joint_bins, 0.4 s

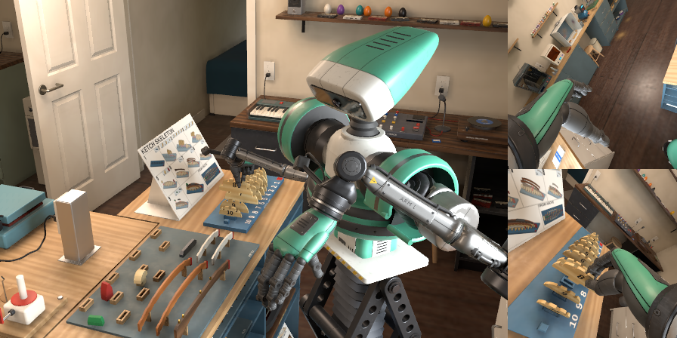R joints -32 21 64 102 -5 -94 76, 7 -713 141, -8 -8 -99, -66 -74 11, 1, tips 15 39 125, 24 56 126, 7 55 126, -10 43 56, -22 41 51. L joints 50 88 -15 128 83 -94 46, 370 335 486, -1 0 -100, -99 -16 1, 96, tips 15 12 123, 21 -106 124, 4 -106 125, -12 -107 122, -28 -104 102. Torso joints 444. Base. Camera 772 1052 1074, -38 -82 -42, -91 42 -1

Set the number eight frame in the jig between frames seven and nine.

134 123 123 105 120 149 138 0 128 128 128 128 128 128 128 128 128 128 128 128 128 128 128 128 130 128 128 129 129 128 255 128 128 128 128 128 128 128 128 128 128 128 128 128 128 128 128 128 128 128
